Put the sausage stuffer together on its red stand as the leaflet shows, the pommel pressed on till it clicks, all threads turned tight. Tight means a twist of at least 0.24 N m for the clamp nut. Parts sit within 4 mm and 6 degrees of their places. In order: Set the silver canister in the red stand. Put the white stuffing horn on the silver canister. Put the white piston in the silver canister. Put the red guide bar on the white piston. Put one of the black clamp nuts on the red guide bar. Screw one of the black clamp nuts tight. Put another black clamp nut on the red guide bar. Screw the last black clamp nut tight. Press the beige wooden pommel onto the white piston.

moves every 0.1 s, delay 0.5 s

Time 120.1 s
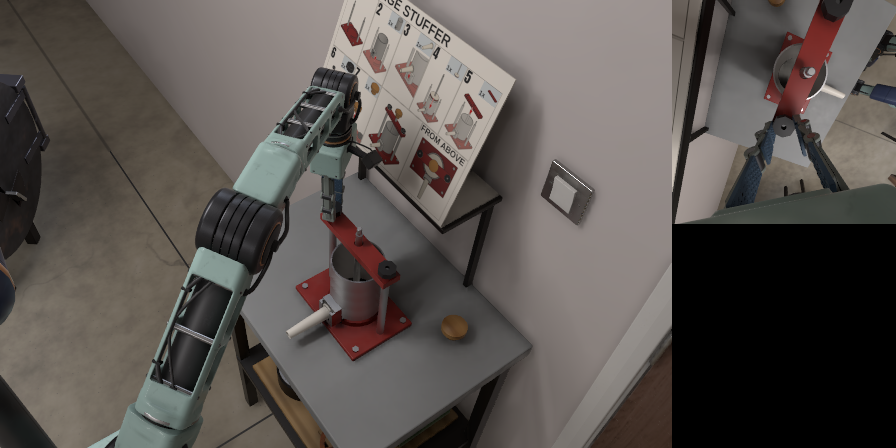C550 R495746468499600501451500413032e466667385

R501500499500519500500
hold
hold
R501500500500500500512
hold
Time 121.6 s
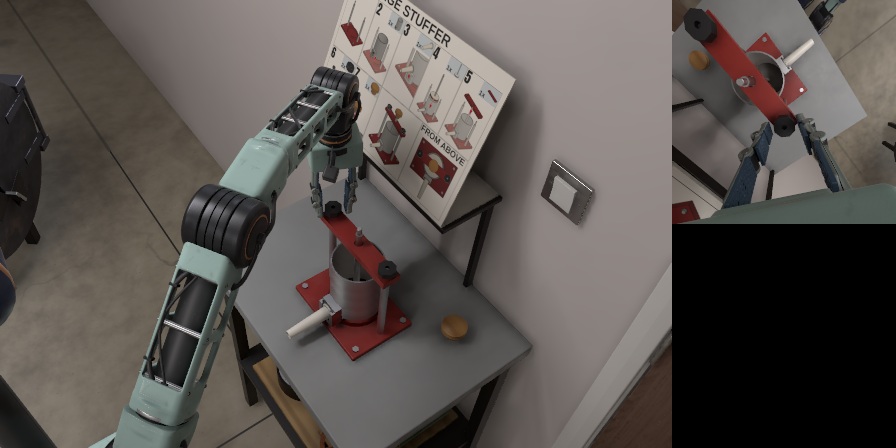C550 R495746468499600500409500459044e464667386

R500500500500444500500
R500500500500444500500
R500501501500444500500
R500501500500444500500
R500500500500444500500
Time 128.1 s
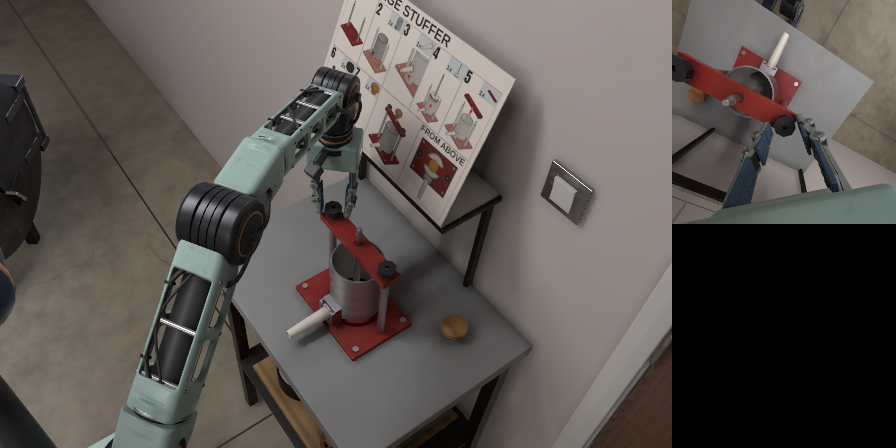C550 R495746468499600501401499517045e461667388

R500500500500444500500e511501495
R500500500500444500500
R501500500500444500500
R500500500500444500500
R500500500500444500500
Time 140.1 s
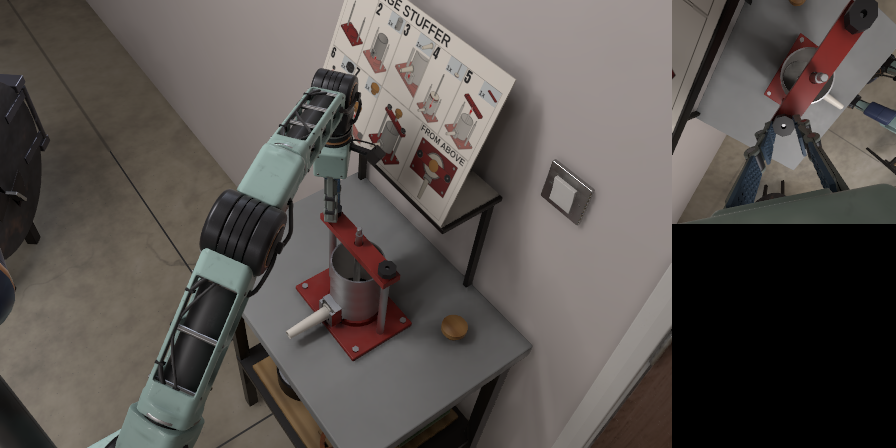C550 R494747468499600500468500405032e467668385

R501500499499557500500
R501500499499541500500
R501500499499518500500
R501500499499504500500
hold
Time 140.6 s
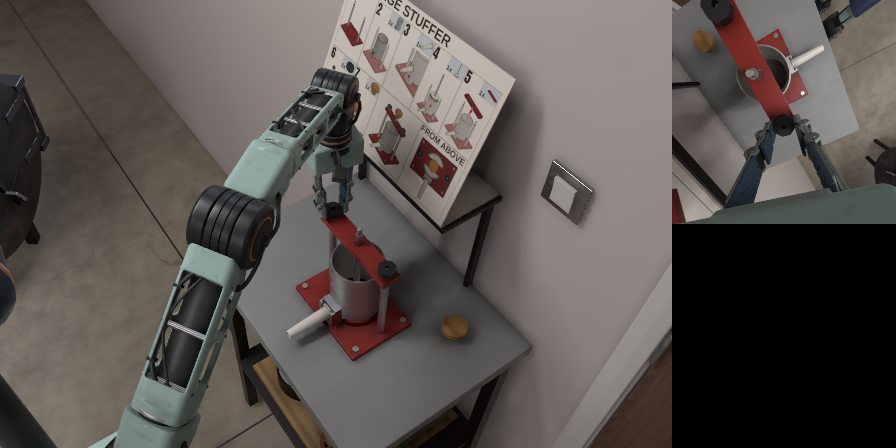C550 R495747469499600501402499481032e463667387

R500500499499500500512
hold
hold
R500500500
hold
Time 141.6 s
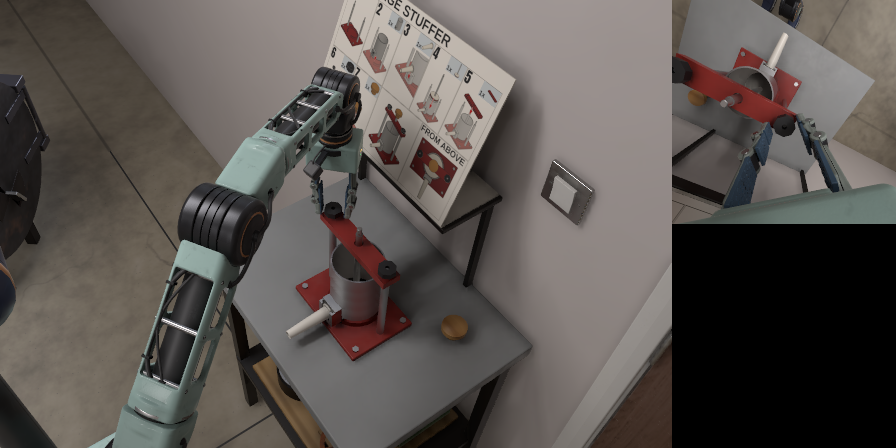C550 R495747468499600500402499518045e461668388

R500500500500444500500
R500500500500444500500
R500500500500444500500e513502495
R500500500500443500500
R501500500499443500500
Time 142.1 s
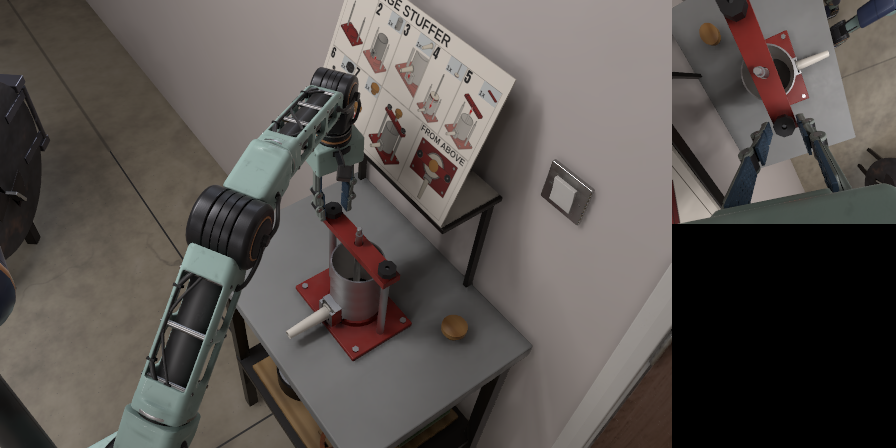C550 R495747468500600500425500434044e465668386

R500500500499443500500
R500501500500444501500
R500500500500444501500
R500500500500443500500
R500500500500443499500
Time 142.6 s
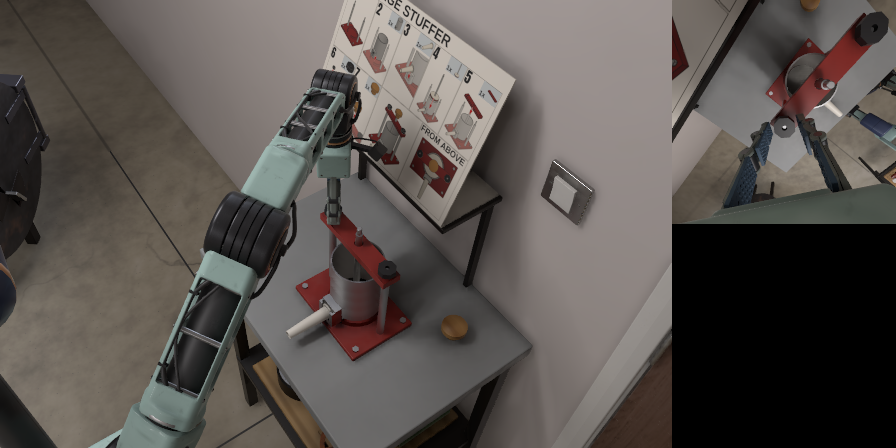C550 R495747468500600500522500402044e471669384

R500500500500443500500
R500500500499443500500
R500501500499443500500e512506498
R500500500500444500500
R501500500500444500500
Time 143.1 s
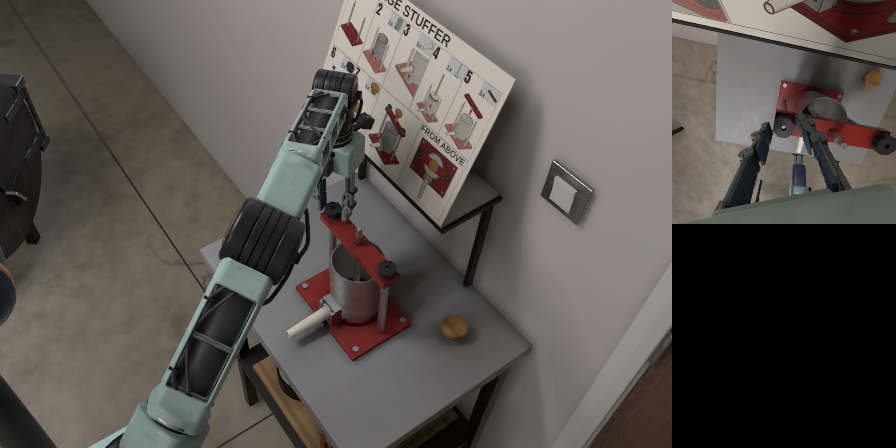C550 R495747468500600501596500472044e475670383

R500500500500443500500
R500500500500444500460
R500501500500458500460
R500501500500480500460
R500500500500496500463
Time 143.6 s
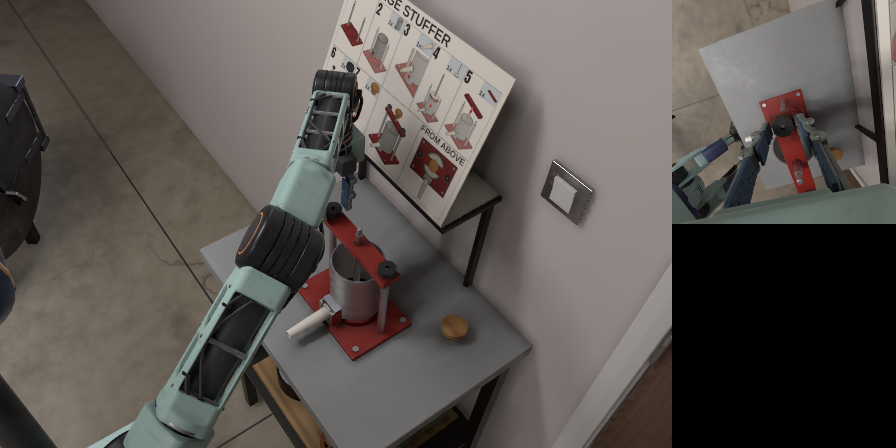C550 R495747468499600500570500572045e481673382

hold
hold
hold
R500499500500514500500
R500499500500535500500
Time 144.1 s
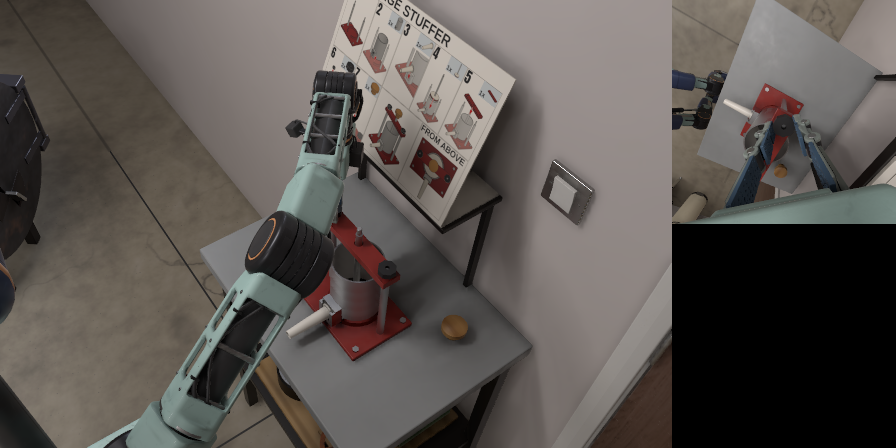C550 R495747468499600500518500598033e483674381

R500499500500549500500e494497502
R500499500500552500500
R500499500500554500500
R500499500500553500500
R500499500500552500500
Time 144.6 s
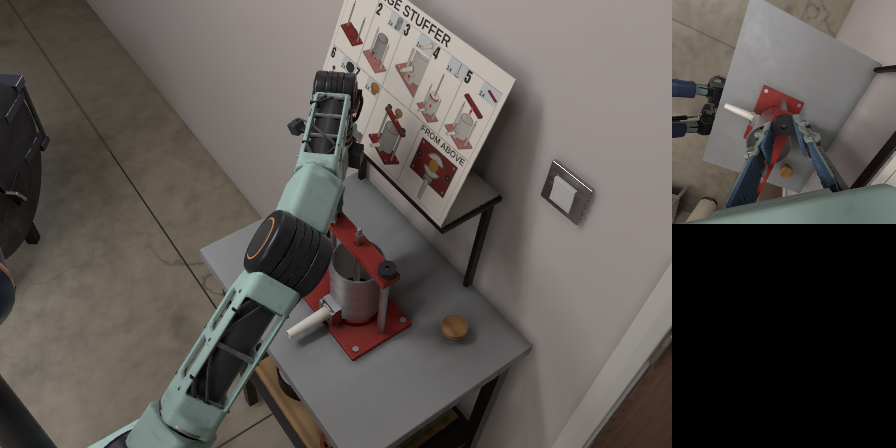C550 R495747468499600500542500591032e482673381

R500499500500553500500
R501499501500554500500
R501499501500554500500
R501499501500552500500e494498502
R501499501500553500500
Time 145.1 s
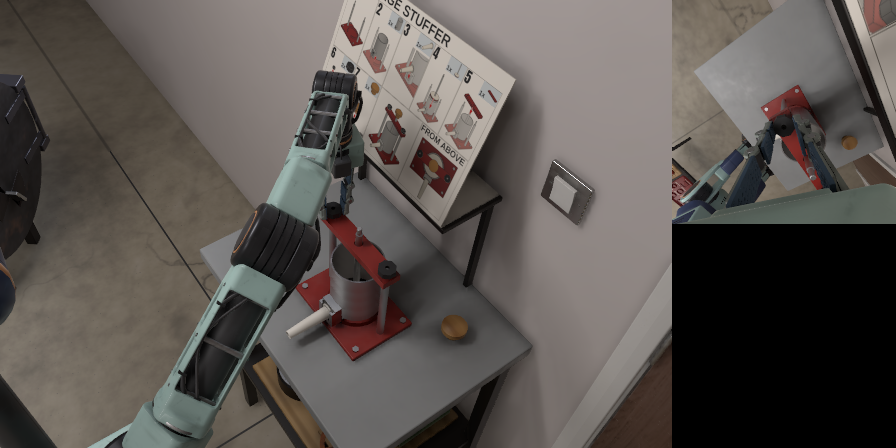C550 R495747468499600500599501515032e477671382

R501499501500553500500
R501499500500554500500
R501499500500553500500
R501499500500552500500
R501499500500554499500
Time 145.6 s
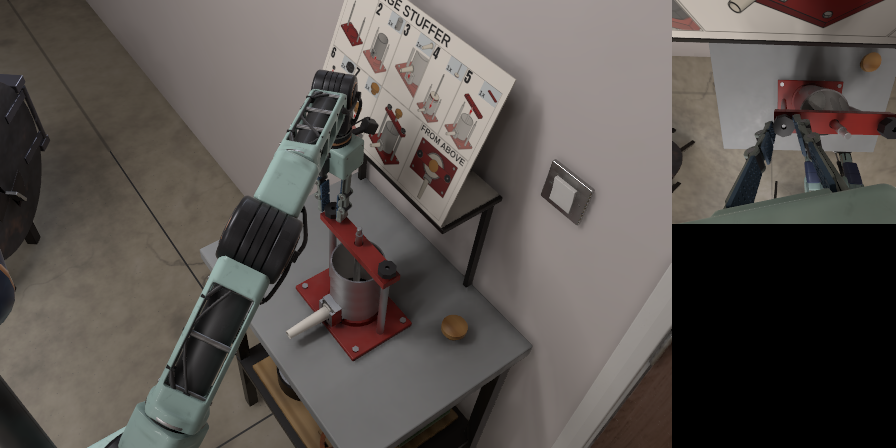C550 R495747468499600500566501425032e473669383

R501499500500553499500
R501499500500548499500
R501499500500542500500
R501499500500534500500
R501499499500526499500e499499500
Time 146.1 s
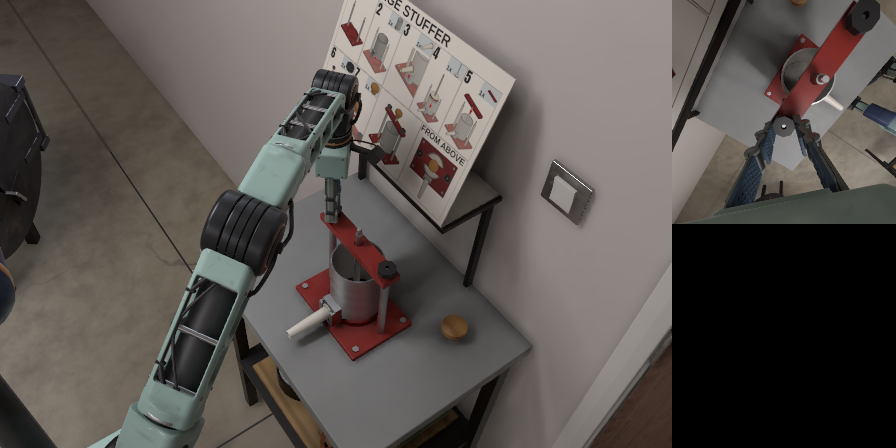C550 R495747468499600500471500404032e468668385

R501499499500516499500
R501499499500508500500
hold
hold
R501499499500503500515
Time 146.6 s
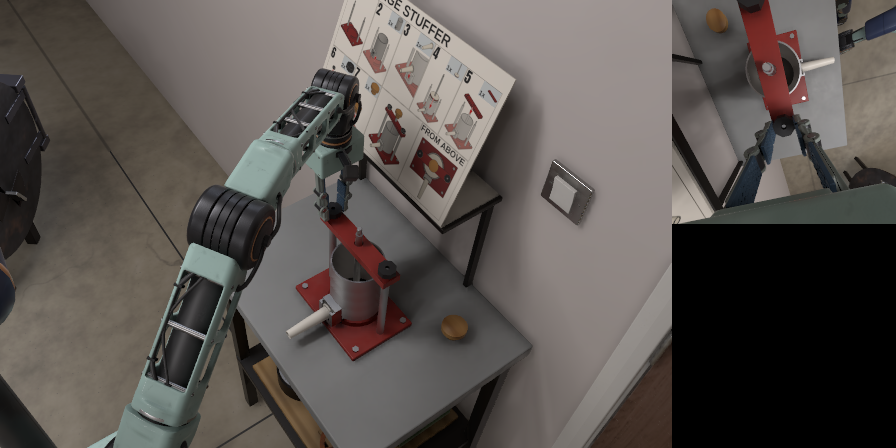C550 R495747469499600500416499445032e465667386

hold
hold
hold
hold
hold
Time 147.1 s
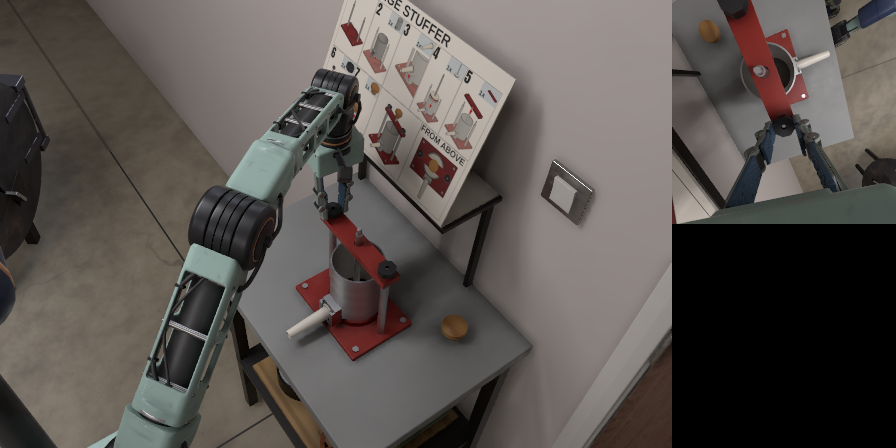C550 R495747468499600500413499450034e465667386

R499499500
R499490500
R500480499500498499500
R503476494500493497500
R508478488500487495503
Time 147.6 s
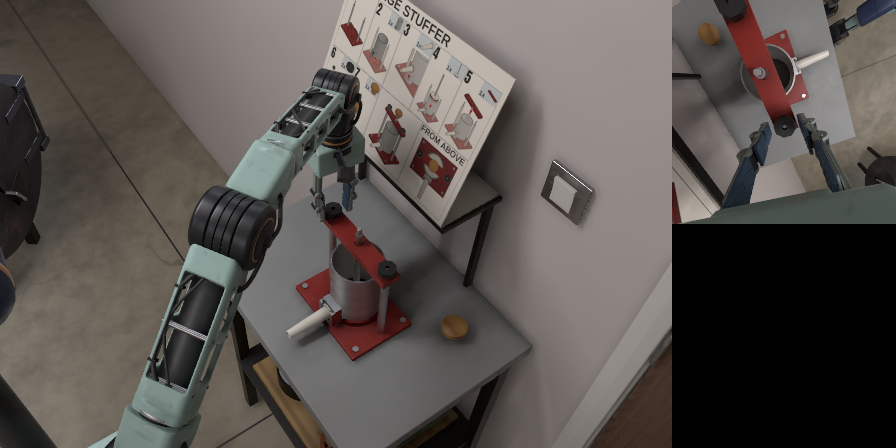C550 R495747468499600500412500452048e465667386

R515480477500482493500
R521482466499479491504
R527484458499477490500
R530489456500476490504
R534494457500476490500
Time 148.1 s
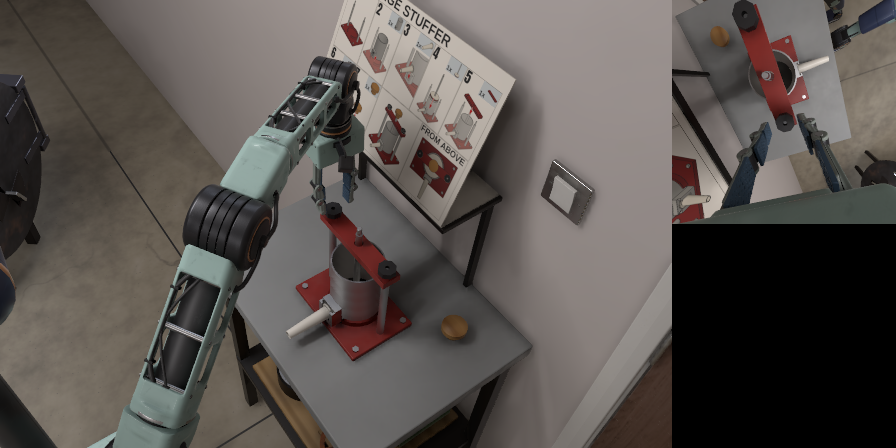C550 R497738466503600501418503443049e463663383

R537498458499475489504
R539504461499473489500
R541510464499472489504
R541519469499471488500
R539528474500470487503
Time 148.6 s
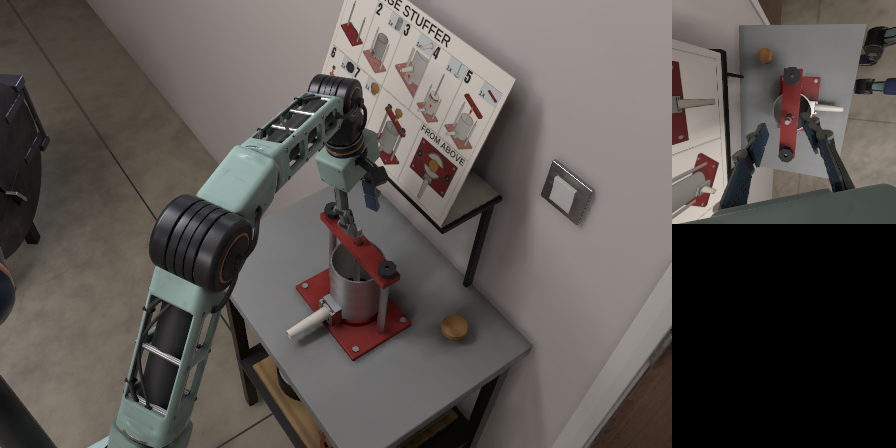C550 R512731445520598507451516414057e459648362

R534537479500470487500
R529542483500471487500
R524547487500472488500
R521550490500472489503
R518552493500473489500
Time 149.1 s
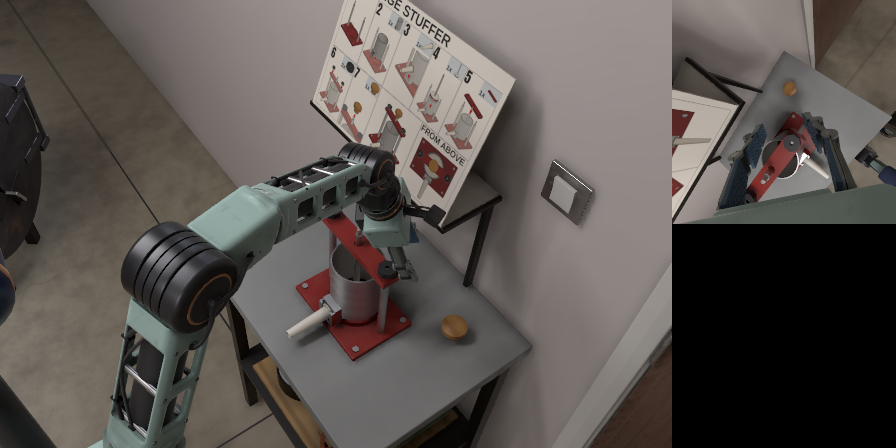C550 R534739427534591522506521402069e459643347

R517553496500473488500
R514551501500473489500
R513546505500475490500
R510535508501480492500
R507524509501485494500
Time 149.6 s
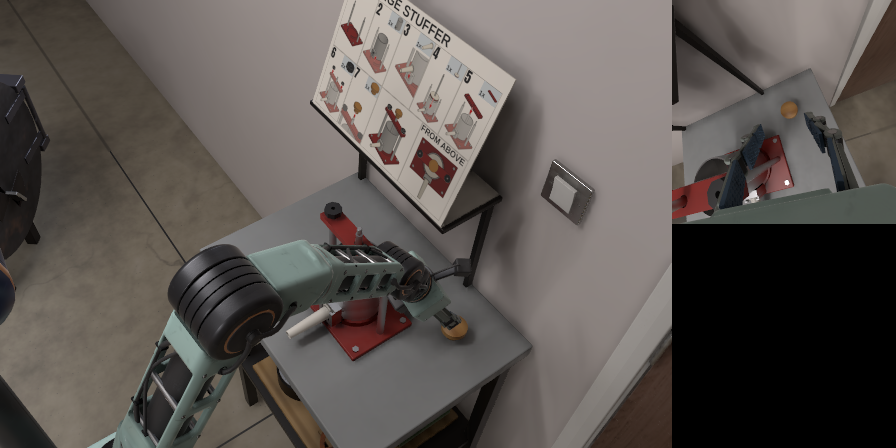C550 R547764420537583542558514420072e476648342

R504511506500492497500
hold
hold
hold
R502509506
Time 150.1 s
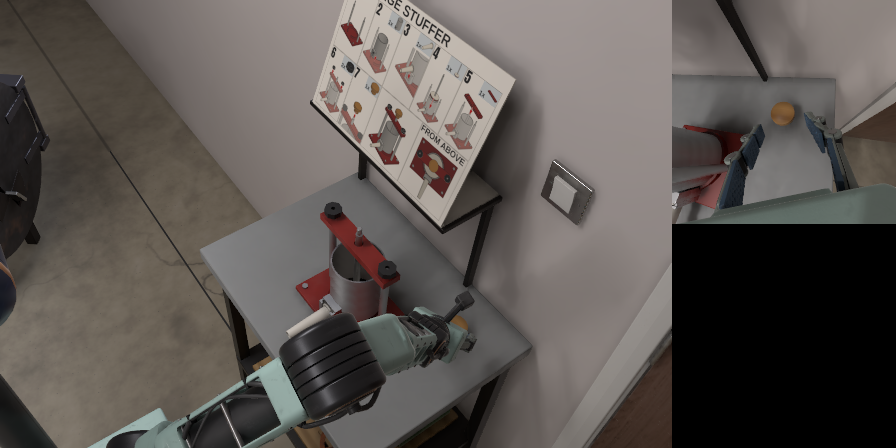C550 R553785422530577556587502451072e500665334

R505518512500500500497
R508524517
R509524517501500499494
R507520514
R506515510500500500500
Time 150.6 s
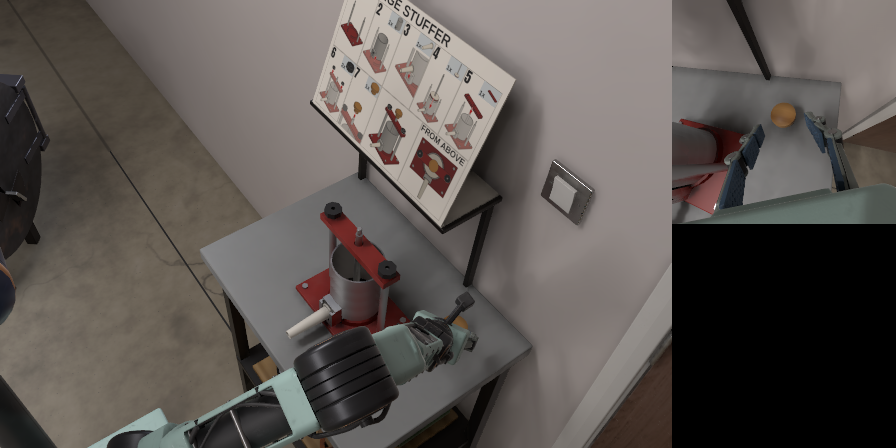C550 R554787424530577557588501453072e502668335

R503508506
hold
R500499500
R500499500500500500460
R500500500500500500460
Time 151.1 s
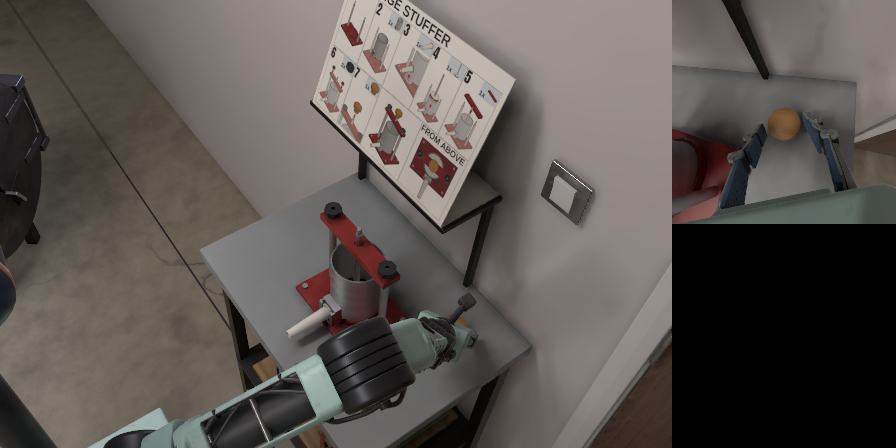C550 R558799432530576557588501453065e508677344

R500500500500500500460
R500500500500500500460
R500500500500500500490
R500500500500500500490
R500500500500500500490
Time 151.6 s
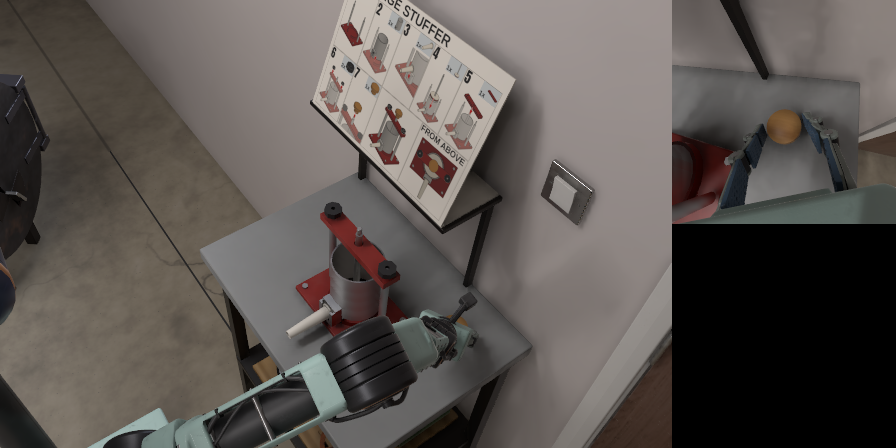C550 R558799432530577557588501453057e508678344

hold
hold
hold
hold
R499489499
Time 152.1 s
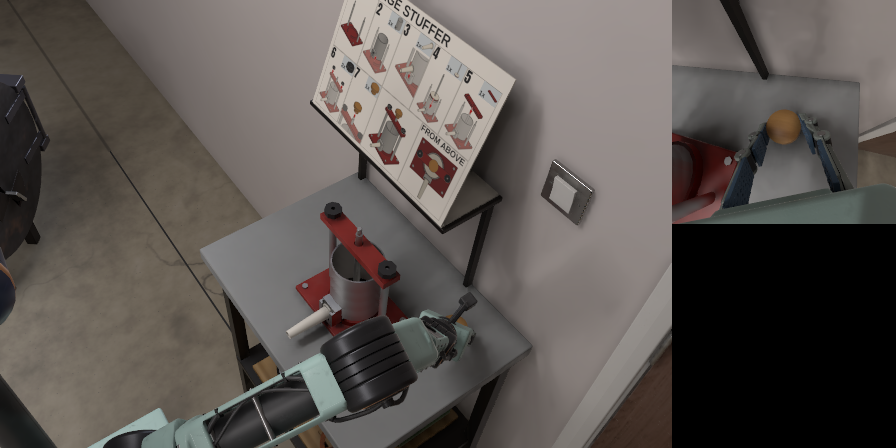C550 R558799432530577557588501453052e508678344

R497477498500499500500
R493464495500498500500
R489457492500497500500
R486451491500496500500
R484451491500496500500
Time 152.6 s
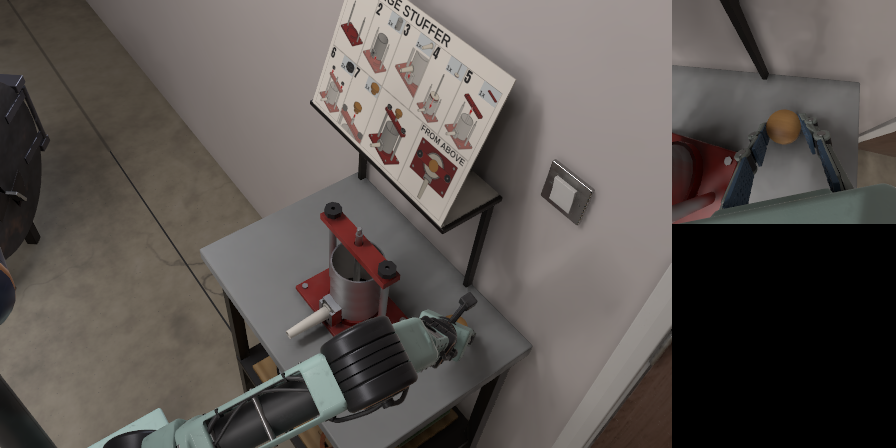C550 R558798432530576557588501453052e508677344

R484449491500496501500
R483449491500496501500e482484462
R483451492500495500500
R482451494501495500500
R479451498501495501500
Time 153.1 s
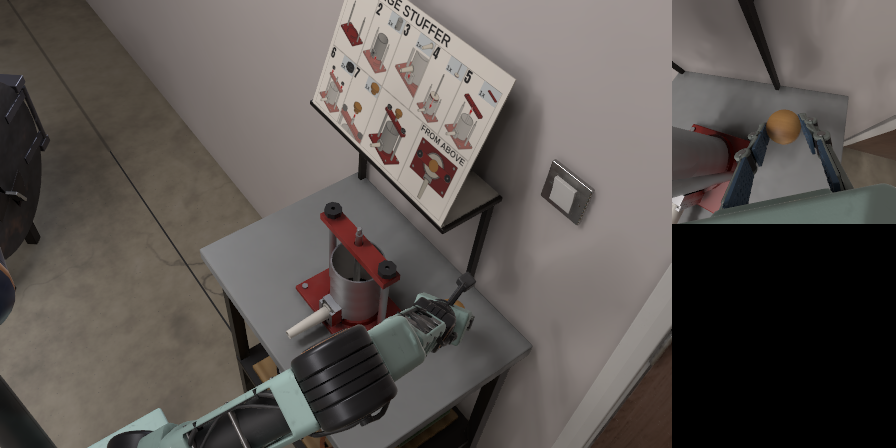C550 R552774428527576558591500458052e499663330

R477453502500495501500
R474461511500495501500
R471469519501494501500
R466475527501494500500
R463481531501495500500
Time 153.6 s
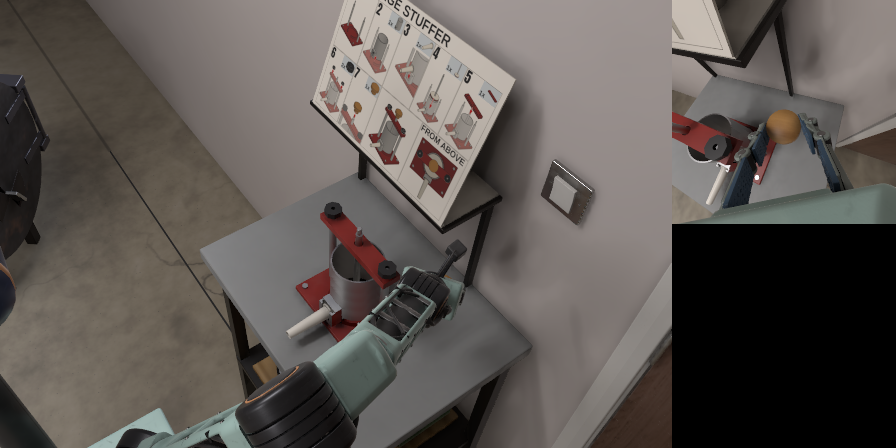C550 R542747424522576560594500465052e487654313

R460485534500495500500
R462488532500495500500
R468493526500496500500
R474499521501497500500
R483505515501497500500
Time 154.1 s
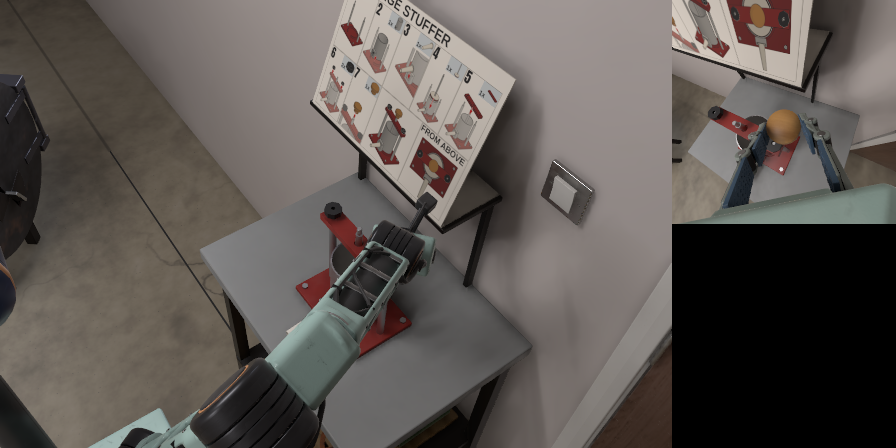C550 R525731435516576563597501474052e479649315

R490509509
R496506503500499501500
hold
R500500499
hold
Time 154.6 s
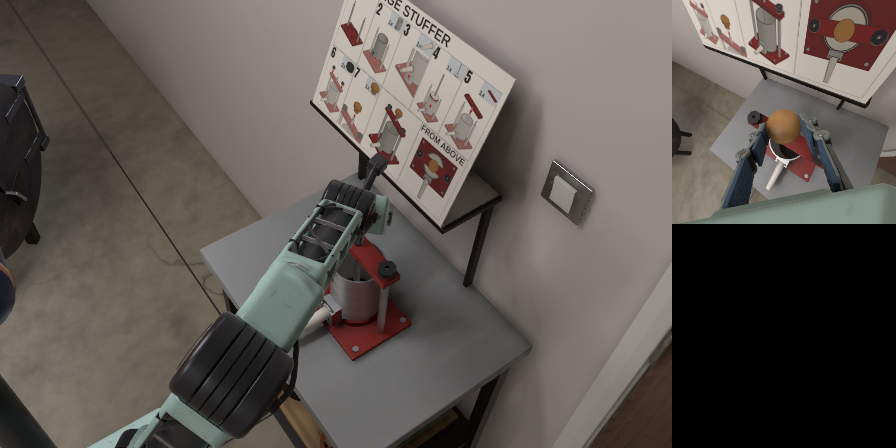C550 R508729448512576563598500481052e475646324

R500501500
R500504500
R500507500
R500507501
R500504501
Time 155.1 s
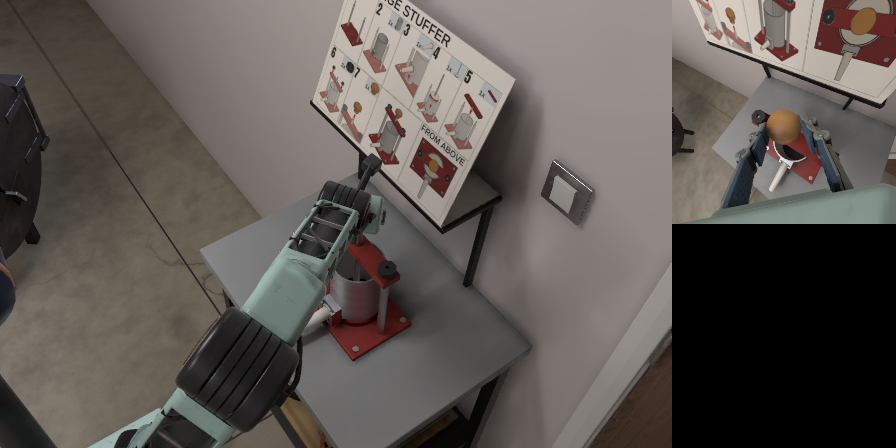C550 R507731448511576564598501482052e475646325

R501502500
hold
hold
hold
R499500500500499500500
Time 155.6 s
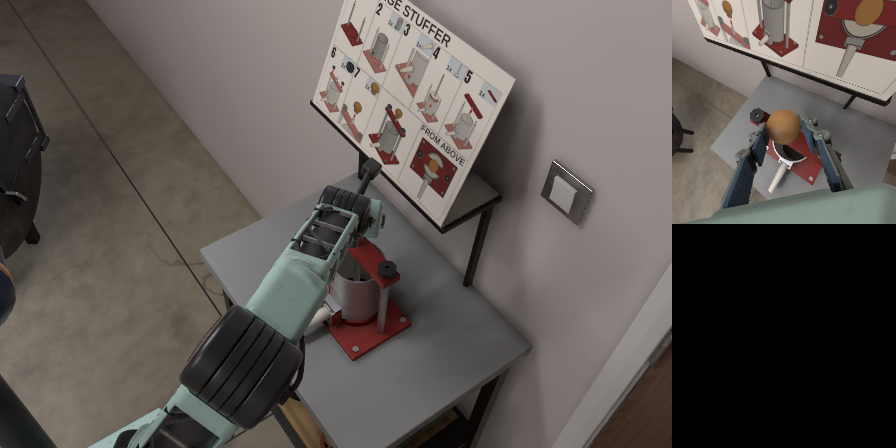C550 R507733449511576563598501482052e476647326

R499501500
R500503500
R500505500
R500505500
R500505500
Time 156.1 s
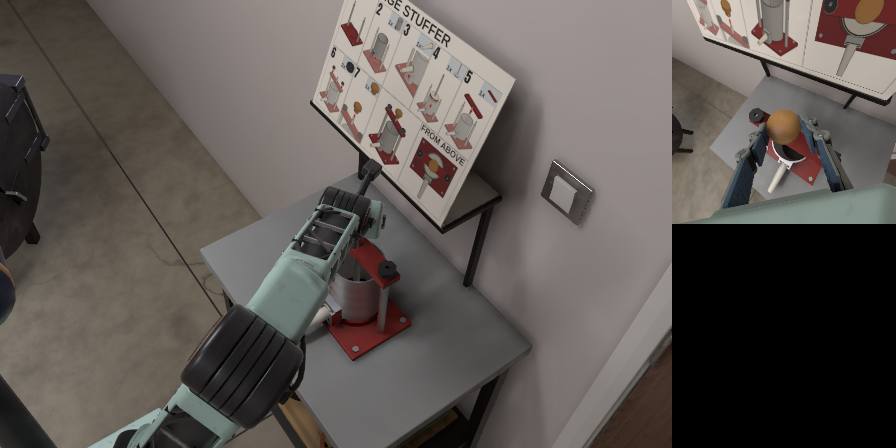C550 R507734449511576564598501482052e477647326

hold
hold
hold
R500504500
R500507500
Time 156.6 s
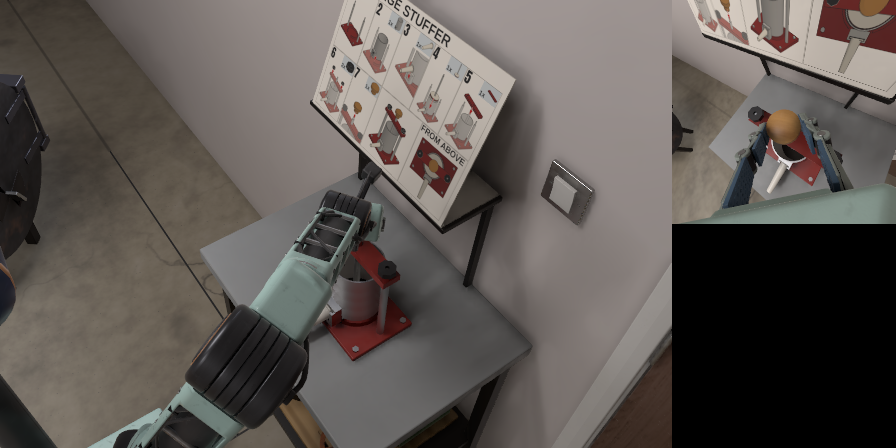C550 R507736449510576564598501483052e477647326

R500509500
R500508501
R500510501
R500513501
R500516501
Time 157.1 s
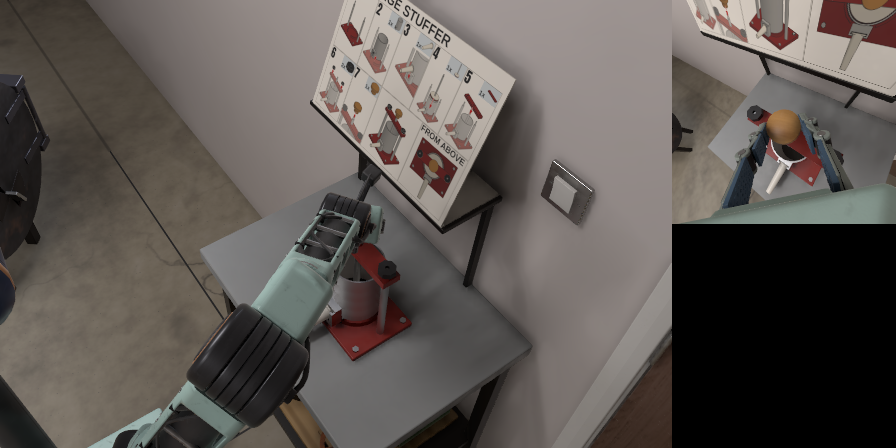C550 R507738449510577564598501483052e478648327

R500517501
R500517501
hold
hold
hold
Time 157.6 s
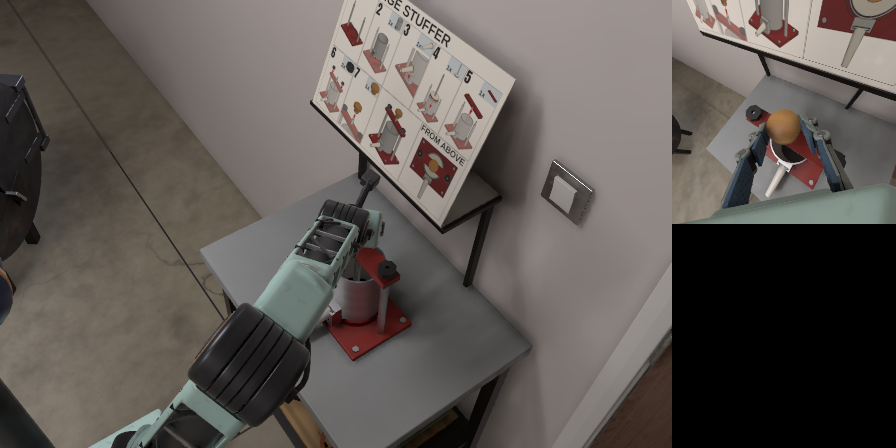C550 R507739449511575565598500483052e478648328

R499503499
R499495498
R500487499e500500494
R500482500
R500487500
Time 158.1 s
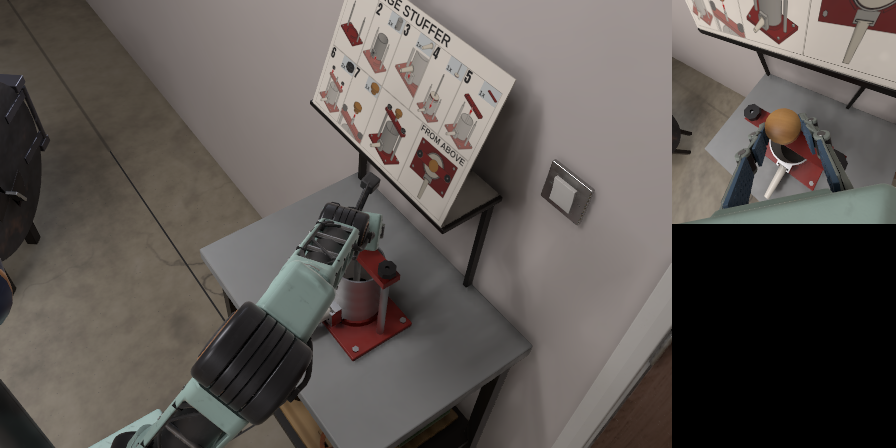C550 R508740449511575565598500483051e479648328

hold
R499497500
hold
hold
hold
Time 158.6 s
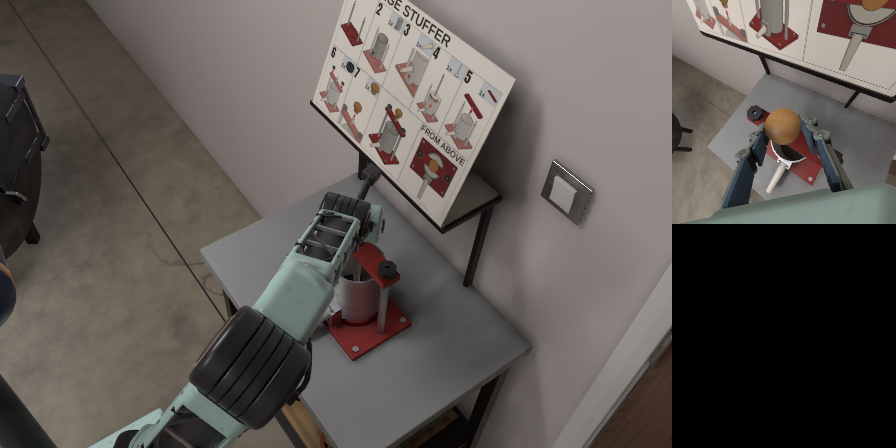C550 R507736449511577563598501483051e478648326

R500504499
R500509499
R500512500
R500510500
R500505500
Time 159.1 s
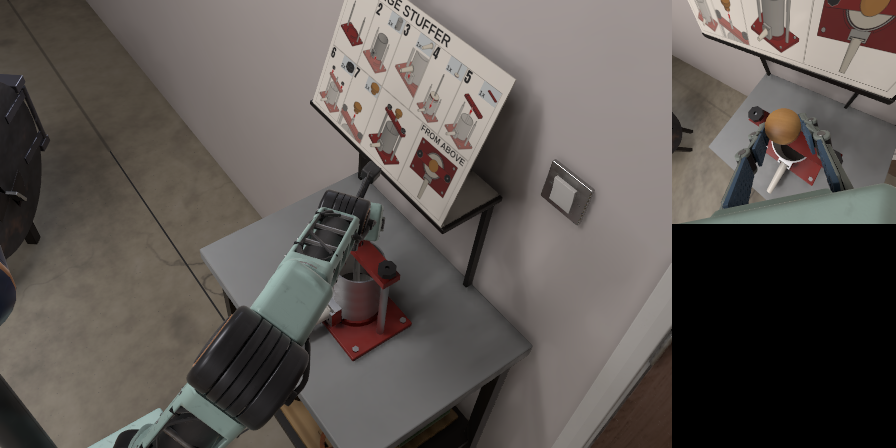C550 R507735449511577563598501483051e478648326

R500501499
hold
hold
R500502499500500500519
hold
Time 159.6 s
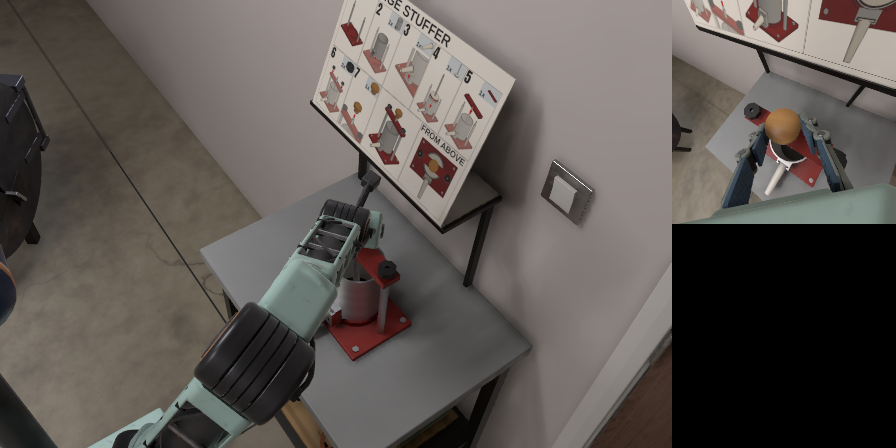C550 R507740449511576564598501483051e479648328

hold
hold
hold
hold
hold
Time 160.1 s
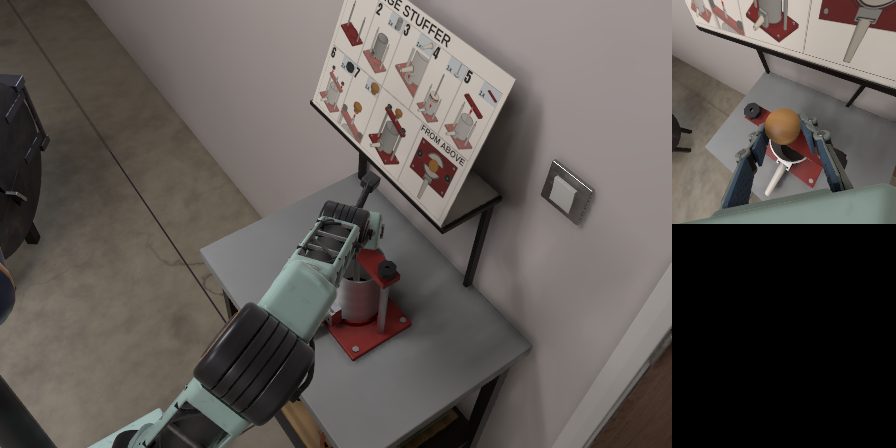C550 R507741449511576564598501483058e479648328

hold
R499491494
R498481487
R497468484
R497460486
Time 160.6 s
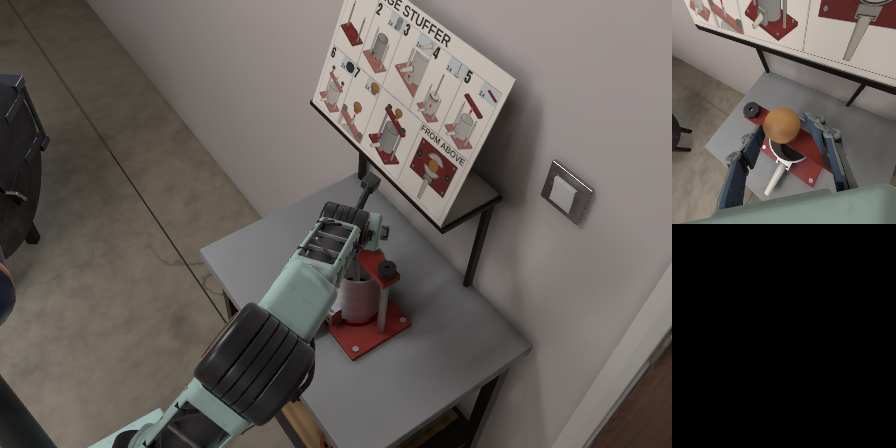C550 R507741449511576564598501483070e479648328

R497455488
R498455490
R499464493
R499476496
R499488499
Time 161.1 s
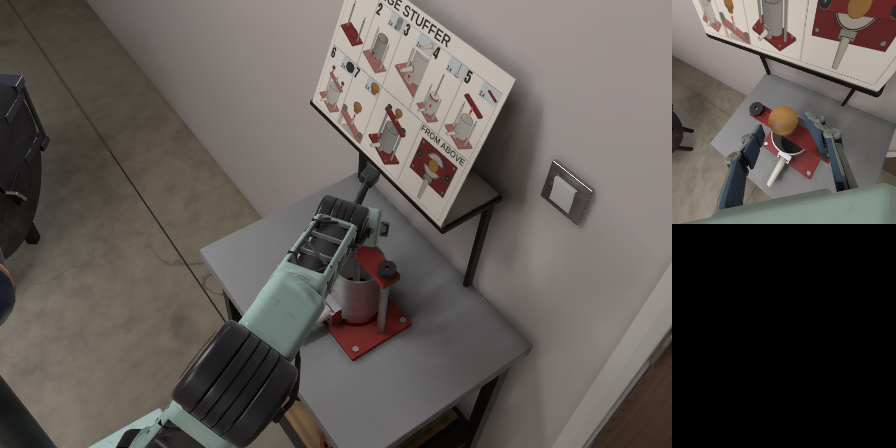C550 R506728443511576564598500483070e473646319

hold
hold
hold
hold
hold
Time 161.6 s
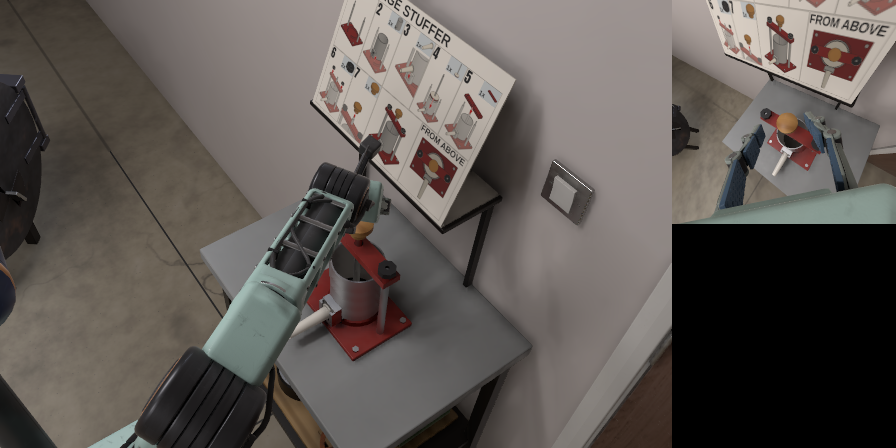C550 R506712439511576564598501483070e469644313

hold
hold
hold
hold
hold
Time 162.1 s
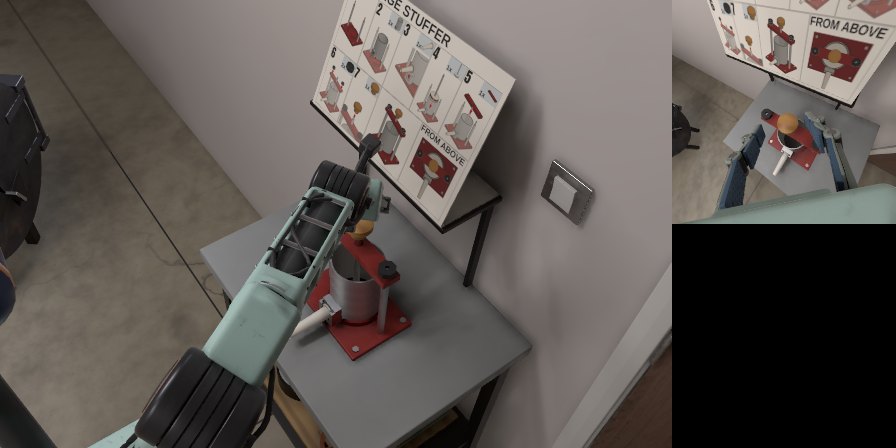C550 R506712439510576564599501483070e469645313

hold
hold
hold
hold
hold
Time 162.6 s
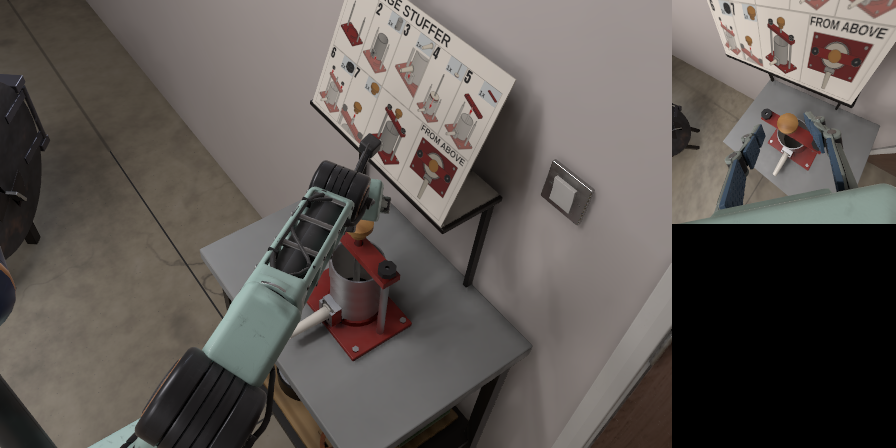C550 R506712439510576564599501483070e469645313

hold
hold
hold
hold
hold
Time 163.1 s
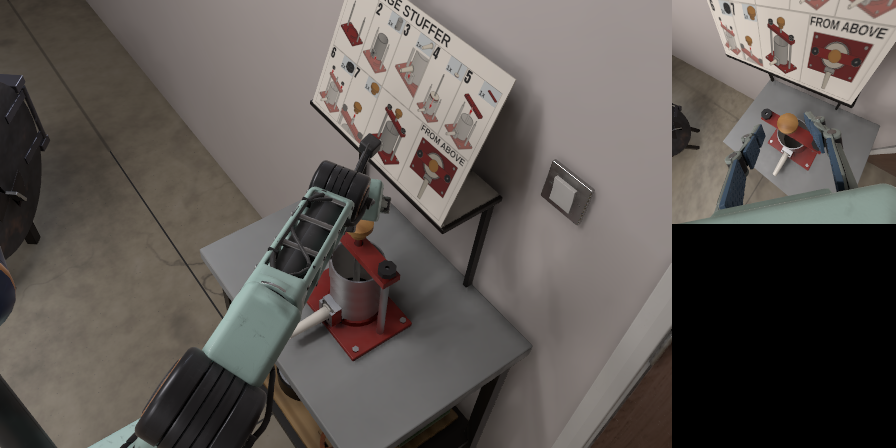C550 R506712439510576564599501483070e469645313

done
